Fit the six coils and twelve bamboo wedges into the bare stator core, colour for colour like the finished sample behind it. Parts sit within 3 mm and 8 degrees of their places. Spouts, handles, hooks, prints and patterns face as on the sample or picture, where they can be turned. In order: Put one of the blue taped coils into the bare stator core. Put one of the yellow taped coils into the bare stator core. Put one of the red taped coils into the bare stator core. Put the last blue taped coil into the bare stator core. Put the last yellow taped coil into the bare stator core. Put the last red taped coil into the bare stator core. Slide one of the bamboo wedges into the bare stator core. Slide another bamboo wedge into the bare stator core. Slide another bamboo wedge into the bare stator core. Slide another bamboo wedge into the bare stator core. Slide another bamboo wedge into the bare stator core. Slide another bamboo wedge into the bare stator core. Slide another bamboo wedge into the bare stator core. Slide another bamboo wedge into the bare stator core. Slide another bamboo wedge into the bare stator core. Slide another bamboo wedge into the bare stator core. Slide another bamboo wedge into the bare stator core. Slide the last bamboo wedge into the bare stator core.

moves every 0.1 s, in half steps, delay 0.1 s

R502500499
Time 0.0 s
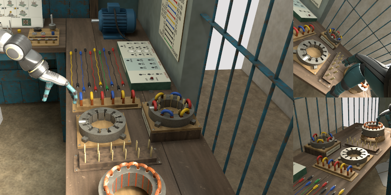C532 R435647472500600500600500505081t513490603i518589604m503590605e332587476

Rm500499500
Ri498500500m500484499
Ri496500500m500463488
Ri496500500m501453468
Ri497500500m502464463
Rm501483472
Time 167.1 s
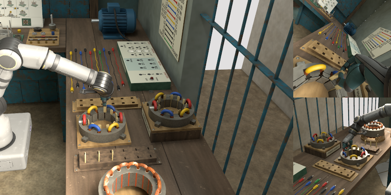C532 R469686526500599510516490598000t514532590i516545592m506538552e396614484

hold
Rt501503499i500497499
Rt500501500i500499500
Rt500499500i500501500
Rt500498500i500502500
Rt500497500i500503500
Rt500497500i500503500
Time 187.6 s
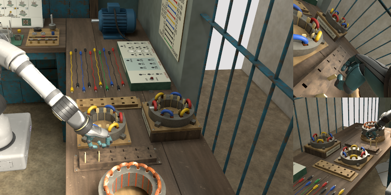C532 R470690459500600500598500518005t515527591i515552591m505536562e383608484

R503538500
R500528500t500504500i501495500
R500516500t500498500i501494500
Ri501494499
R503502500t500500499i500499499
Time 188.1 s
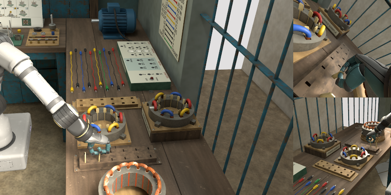C532 R470696459500600500598500518000t514530591i516545592m505536562e385609483

Rt500504498i500499498m500500499
R502498499t501507497i501498498m500500497
R502486499i501496497
R502468499t501506497m500500497
R501446502500504500500t501506497m500500497
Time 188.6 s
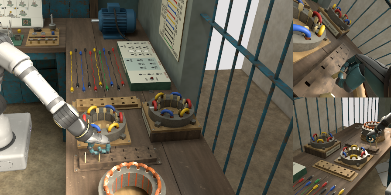C532 R470694458500600500598500518000t515531590i516544590m505537559e384609483

R500430506499510498500i500496498
R496414517500518497500m500500497
R492404533500524497500
R484414561500528497500i501495498m500500498
R477436589499532498500m500500498
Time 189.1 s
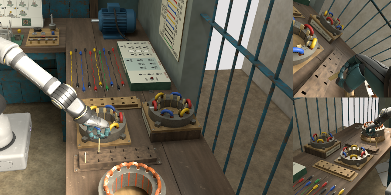C532 R469678462501600500600499508000t515532590i516544591m506537555e376607486

R472464611499536498500
R472484620499540496500
R471496623499542496500m500501499e448502535
R470500624499542496500
R470500621500542497500
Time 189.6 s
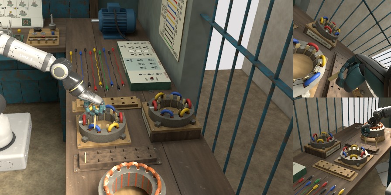C532 R462672489504600498597496477000t515532590i516544591m506537553e358606492

R470500621500542497500
R472500611500540497500
R476502603499538496500
R480510586500536497500
R484522570500532497500
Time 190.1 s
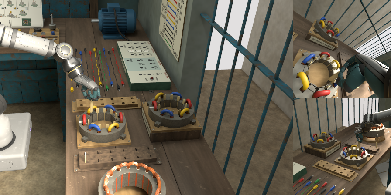C532 R455672513505600495586493450000t515532590i516544591m506538553e359606497

R491530545502526496500
R495536525500520497500
R499532508502512499500
R500524503
R502514499
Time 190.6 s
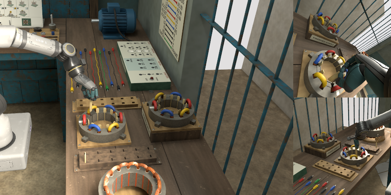C532 R454679519506600495578492438000t515532590i516544591m506538553e367606496

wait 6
R502498499
hold
hold
hold
R502510496503498495500
R501518492508496491500
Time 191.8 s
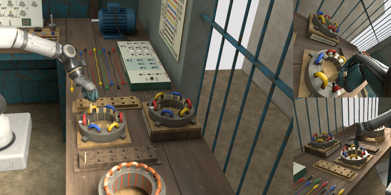C532 R454679519506600495578492438000t515532590i516544591m506538553e367606496

R501522492508496491500
R500518494
R502516499
R502516499
R502516499
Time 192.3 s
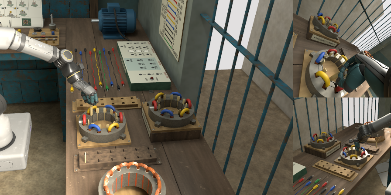C532 R454683518511599499579490440000t515532590i516544591m506538553e366606496

R502514499
hold
R502504499
hold
hold
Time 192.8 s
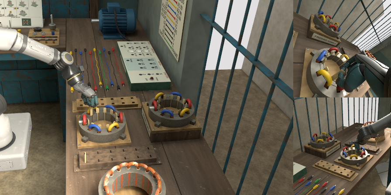C532 R454685518511599499579490440000t515532590i516544592m506538553e367606496

R502498499
R500494500
R502492499
R502492499
hold
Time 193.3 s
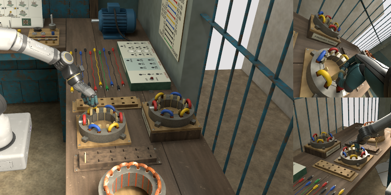C532 R454685518511599499579490440000t515532590i516544592m506538553e366606496

Rt500505498i501494496
hold
hold
R500492500t501505498i501495497
R500484500t501504498i501496497
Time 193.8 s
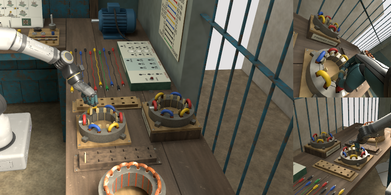C532 R454684518511599499579490440000t514532590i516544591m506538553e366606496

R500476500
R500476500t501504499
R500482500
hold
hold
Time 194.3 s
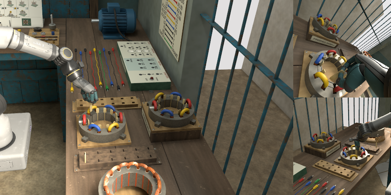C532 R454680518511599499579490440000t514532590i516544591m506538553e364606496

hold
hold
R501512502502502499500i501497498
R503524503502504499500m500500501
R503528503t501503498i500497498
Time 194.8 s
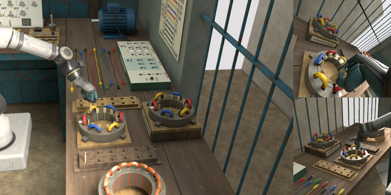C532 R454681518511599499579490439000t514532591i516544591m506538553e365606496

R501522502500504500500
R502516499
R502516499
R502514499
R500512500
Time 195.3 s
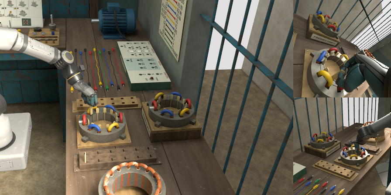C532 R454685519512599499577490437000t515532590i516544591m506538554e368606496

R500508500
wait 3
Rt500502499i500498499
Rt500500501i500499500
Rt500499500i500501500
Rt500498500i500502500
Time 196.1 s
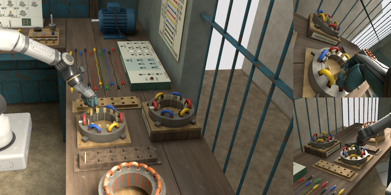C532 R454687519512599499577490437000t515531590i516544591m506538554e369606495

Rt500497500i500503500
Rt500497500
Rt500498500i499504500m500500502
Rt500499500m500499504
Rm500500505
Rm500500505
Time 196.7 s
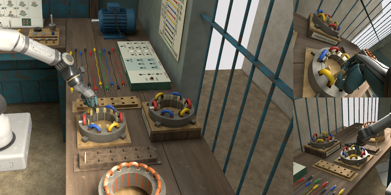C532 R454687519512599499577490437003t515528590i515550591m506537558e369606495

R502496499i500501501m500500504
R502492499
R502484499t500501500
R502472499m500500501
R502468499500492503500t500505500i500495500
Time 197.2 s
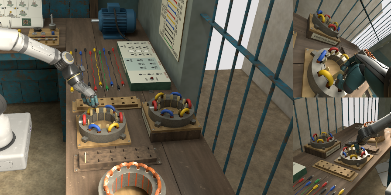C532 R454685519512599499577490437004t515528591i515551592m506537561e368606495

R502474499500480506500
R503488497499470508500t500504500i501494500
R503496497499466511500t500503500i501494499
R503500497499464511500t500503500
R502500499499466511500t500504500
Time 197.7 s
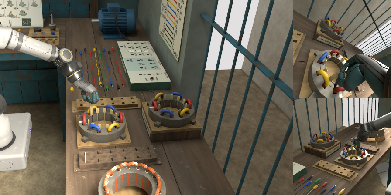C532 R454681519505600500589495454000t514533591i516543592m506537562e362606496

R503502500499470508500t500500499i500499499
R503504500500474506500t501502498i501497498m500500499
R502508499500482506500m500500497
R502516499
R502524499t500502499i500497499m500500497
